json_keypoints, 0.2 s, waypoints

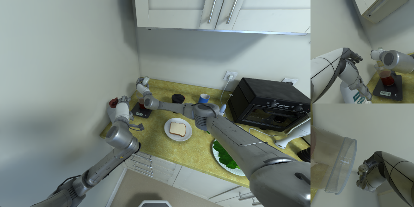R 867 86 229, 97 -23 -2, 22 91 36, 19, tips 15 30 133, 25 60 134, 7 71 134, -11 72 131. L 576 145 227, 71 -6 -71, -69 -28 -67, 104, tips 9 10 133, 25 -112 135, 6 -113 135, -11 -113 131. Base. Head 0 41. Camera 141 1 654, 75 0 -66, 0 -100 0
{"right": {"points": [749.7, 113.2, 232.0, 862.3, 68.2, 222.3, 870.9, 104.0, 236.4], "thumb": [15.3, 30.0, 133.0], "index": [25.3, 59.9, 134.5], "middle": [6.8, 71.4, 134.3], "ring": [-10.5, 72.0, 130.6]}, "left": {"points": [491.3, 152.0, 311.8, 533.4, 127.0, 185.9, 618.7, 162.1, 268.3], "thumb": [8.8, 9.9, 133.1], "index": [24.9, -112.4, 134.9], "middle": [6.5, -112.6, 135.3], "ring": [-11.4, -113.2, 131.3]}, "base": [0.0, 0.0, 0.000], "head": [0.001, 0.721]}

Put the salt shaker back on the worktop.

{"right": {"points": [749.7, 109.0, 252.6, 859.1, 70.1, 219.7, 867.4, 90.2, 233.5], "thumb": [5.3, 56.9, 124.0], "index": [24.1, 54.9, 132.7], "middle": [6.3, 56.4, 127.5], "ring": [-10.4, 66.6, 129.2]}, "left": {"points": [491.2, 152.4, 311.7, 533.3, 127.3, 185.9, 618.8, 161.4, 268.6], "index": [24.9, -112.5, 134.8], "middle": [6.5, -112.5, 135.3]}, "base": [0.6, 0.6, 0.000]}
